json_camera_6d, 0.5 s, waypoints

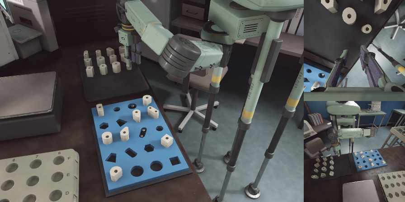R -84 -173 1105, 1 77 64, 65 -49 58, 33. Base. Camera 659, 0 -77 -64
{"arm": {"position": [-0.084, -0.173, 1.105], "rotation": [-0.757, -0.412, 0.508, 0.654, -0.489, 0.577], "gripper": 0.033}, "base": [0.000, 0.000, 0.000]}

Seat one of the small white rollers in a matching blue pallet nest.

{"arm": {"position": [-0.106, -0.207, 1.166], "rotation": [-0.761, -0.418, 0.496, 0.648, -0.493, 0.580], "gripper": 0.033}, "base": [0.000, 0.000, 0.000]}
